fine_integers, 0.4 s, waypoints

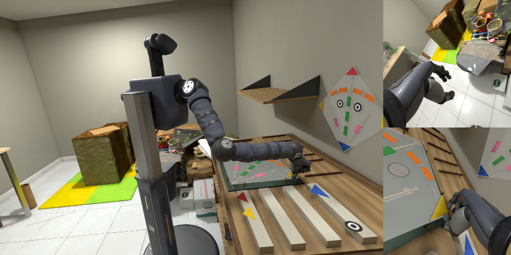R 297 -627 883, 4 -1 -100, 100 -7 4, 5, tips 18 32 106, 18 61 107, 7 43 73, -10 41 64, -21 39 58. L 400 439 1064, 0 0 -100, 0 -100 0, 33, tips 15 -23 125, 24 -71 126, 6 -71 125, -10 -40 66, -21 -39 59. Base. Camera -640 -823 1427, 71 65 -27, 65 -76 -11
29710,-62715,88251,22769,21153,400,510,1760,3209,10609,1812,6134,10741,658,4304,7252,-999,4051,6441,-2102,3907,5829,39999,43901,106396,-31402,-38,-24,3257,1454,-2297,12457,2385,-7053,12570,645,-7056,12532,-968,-4010,6636,-2103,-3938,5919,0,0,0

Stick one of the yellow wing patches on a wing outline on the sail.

29626,-62951,87625,22328,20302,-1004,487,1756,3245,10537,1821,6055,10727,656,4311,7270,-1009,4050,6438,-2143,3907,5754,39996,43911,106395,-31404,-38,-23,3263,1466,-2305,12459,2387,-7047,12572,645,-7022,12536,-977,-4002,6610,-2080,-3933,5918,1,0,4
